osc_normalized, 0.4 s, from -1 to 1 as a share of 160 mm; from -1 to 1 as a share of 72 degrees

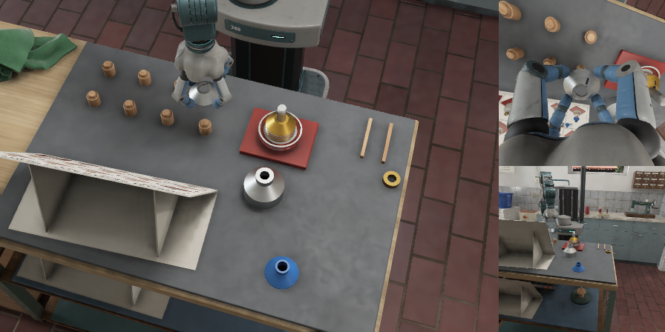R 437 -16 148, 0 -1 -100, 53 85 -1, 63, tips 0 -41 157, 41 0 157, 0 40 157, -41 0 157. Base. Camera 1201 278 1238, -48 -12 -87, -25 97 0

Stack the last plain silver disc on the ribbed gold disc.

[-0.007, 0.561, 0.132, 0.000, -0.001, 0.069, 0.40, 0.000, 0.000, 0.000, 0.000, 0.000, 0.000, 0.000, 0.000, 0.000, 0.000, 0.000, 0.000, 0.000, 0.000, 0.000]
